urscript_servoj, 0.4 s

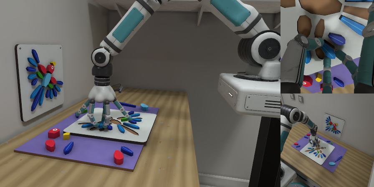R joints -8 43 98 0 39 -88, 613 75 47, 0 0 -100, -11 99 -1, 35, tips 0 -25 147, 107 -35 134, 16 21 147, -15 20 147, -111 -36 131. Torso joints 689. Base. Camera 335 817 350, 17 -96 -23, -98 -18 5
servoj([-0.1353, 0.7509, 1.7049, -0.0066, 0.6806, -1.5400])
rq_move(199)
set_thumb([0.000, -0.025, 0.147])
set_index([0.107, -0.035, 0.134])
set_middle([0.016, 0.021, 0.147])
set_ring([-0.015, 0.020, 0.147])
set_little([-0.111, -0.036, 0.131])
set_torso([0.689])
set_base([0.000, 0.000, 0.0000])

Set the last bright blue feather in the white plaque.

servoj([-0.1373, 0.7575, 1.7036, 0.0038, 0.6803, -1.5722])
rq_move(205)
set_thumb([0.000, -0.023, 0.146])
set_index([0.111, -0.035, 0.131])
set_middle([0.014, 0.020, 0.146])
set_ring([-0.013, 0.019, 0.147])
